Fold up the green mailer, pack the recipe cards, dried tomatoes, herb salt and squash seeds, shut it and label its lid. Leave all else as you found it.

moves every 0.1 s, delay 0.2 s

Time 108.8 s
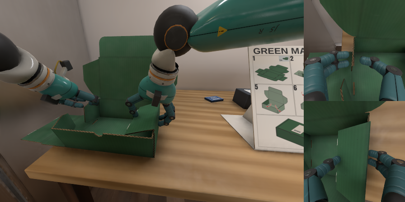C522 R499547323479591535597523496063t500459639i512539641m488539641e581481281 L444539337516570569598495482022t500520629i512481631m488481631e371484261 E508523

R502511501e493500496 L500501500498500500500e502508494
R502512501 L500503501e502509497
L500502501
hold
hold
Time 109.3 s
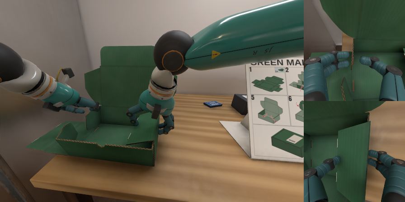C522 R499554323479591535597523496063t500459639i512539641m488539641e578484276 L444543336516572568598495482022t500520629i512481631m488481631e372494257 E508523

hold
R502509501 L499495499492495497500t500506500i500494500m500494500
R502507501 L498490496484490495500t500513501i500486501m500486501
R502505501 L499488495481489495500t500516507i500478512m500478512
R502503501 L499490494480489495500t500523516i500475516m500475516
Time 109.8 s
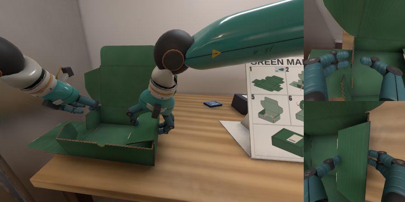C522 R499553323480591535597523496063t500459639i512539641m488539642e579484277 L444542335515577563599491488027t500523629i512479631m488479631e373493258 E508523

R502503501 L499489493481489495500t500526514i500474513m500474513
L499489493481489495500t500526509i500478506m500478506
L499491494481488494500t500518502i500485501m500485501
L499493495482488492500
L498496496484487491500t500504500
